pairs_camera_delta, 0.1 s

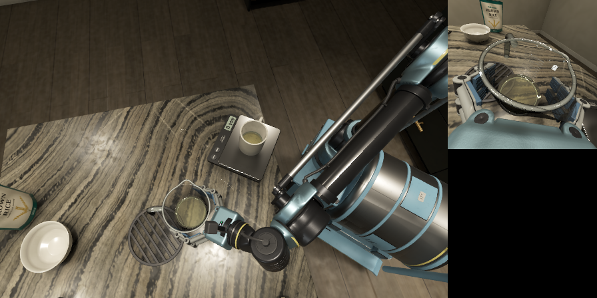R -100 169 669, -80 -20 57, 45 -82 35, 111. Camera 811, -2 -37 -93

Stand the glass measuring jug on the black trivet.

position x=-50 y=+27 z=-2 rotation rx=+0.4 ry=-3.9 rz=-8.4 grip=-10
